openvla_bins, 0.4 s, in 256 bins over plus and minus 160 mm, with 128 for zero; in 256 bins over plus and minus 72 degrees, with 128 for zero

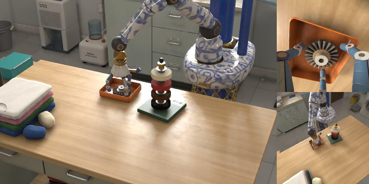R -85 -11 2109, 2 85 52, -60 43 -67, 104, tips 0 -61 147, 52 30 147, -52 30 147. Base. Camera 1105, -2 -86 -52

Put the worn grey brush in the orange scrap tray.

131 90 107 128 128 128 188 128 128 128 128 128 128 128 128 128 128 128 128
